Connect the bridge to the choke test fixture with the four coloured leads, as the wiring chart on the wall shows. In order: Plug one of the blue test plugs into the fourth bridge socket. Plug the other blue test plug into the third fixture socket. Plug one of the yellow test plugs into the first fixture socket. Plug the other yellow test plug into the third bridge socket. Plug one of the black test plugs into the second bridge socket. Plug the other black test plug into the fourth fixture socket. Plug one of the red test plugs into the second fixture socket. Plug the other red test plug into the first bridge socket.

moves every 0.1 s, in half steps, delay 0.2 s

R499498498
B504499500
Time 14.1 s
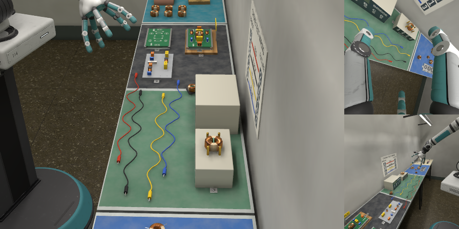C534 R452659610554576463452491413158t500410647i585472647m553573647r447573647l415472647e332564660

B514497502
B527494503
B538491504
B543490505
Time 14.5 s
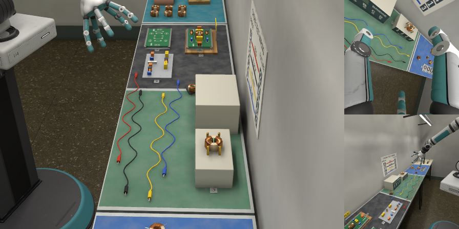C534 R454658609554576463453491412158t500410647i585472647m553573647r447573647l415472647e334564659

B542490505
R496498500 B535491504
B525494503
B512497502
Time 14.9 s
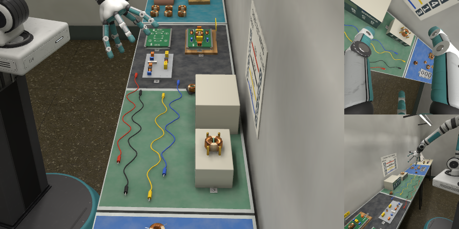C534 R472659599554576464454491412158t500410647i585472647m553573647r447573647l415472647e349564649

hold
hold
hold
hold
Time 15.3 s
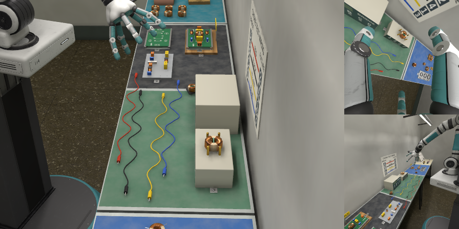C534 R475658597555576464454491411158t500410647i585472647m553573647r447573647l415472647e354564645

hold
hold
hold
hold
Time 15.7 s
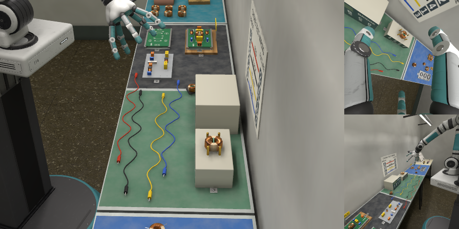C534 R475659597554576464454491411158t500410647i585472647m553573647r447573647l415472647e355564645

R511500503499496498500t500503500i497501500m498498500r502498500l503501500
R528502506496492498500t500506500i494502500m496495500r504495500l506502500
R545506512495486496500t500509500i492503500m495493500r505493500l508503500
R559510520494480494500t500510500i491503500m495492500r505492500l509503500
R571516531493476493500t500509500i491503500m494492500r506492500l509503500
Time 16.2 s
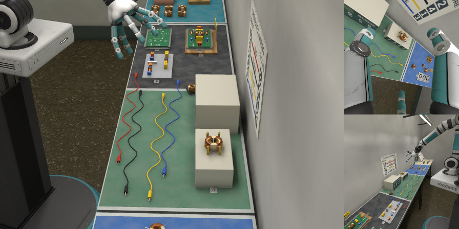C534 R478659598556575465457490410157t500414647i582473647m551570647r449570647l418473647e357564644

R579520543495472492500t500507500i490503500m494492500r506492500l510503500
R578524550495470492500t500505500i490503500m494491500r506491500l510503500
R574526555497468492500t500505500i490503500m494491500r506491500l510503500
R568532564499468494500t500506500i490503500m494491500r506491500l510503500
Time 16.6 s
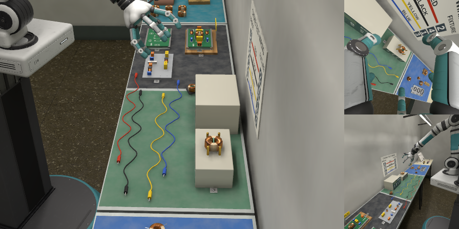C534 R494662605565571472472488405132t500426647i570477647m543560647r457560647l430477647e369564641

R562534565500468496500t500507500i490503500m493491500r507491500l510503500
R553538571501468494500t500508500i489504500m493491500r507491500l511504500
R548540574502468496500t500508500i489504500m493491500r507491500l511504500
R539544577504466500500t500509500i489504500m493491500r507491500l511504500
